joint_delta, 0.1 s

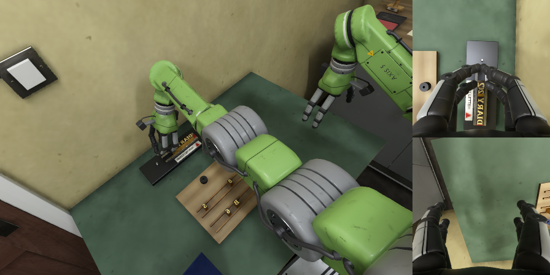R joints -2 -39 92 64 107 163 19, 421 -183 130, 0 0 -100, 0 100 0, 126, tips 18 -74 147, 18 74 147, -18 74 147, -18 -74 147. L joints -2 52 20 18 118 114 -30, 677 282 79, -5 41 -91, 99 12 -1, 0, tips 18 4 146, 18 -7 146, -18 -14 146, -18 14 146. Torso joints 737. Base. Camera 170 338 703, 56 -25 -79, -57 -81 -16

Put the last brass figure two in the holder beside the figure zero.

R500502500498500500500500 L500497497506506490503500t500488494i500518491m500520491r500480491 B500500500
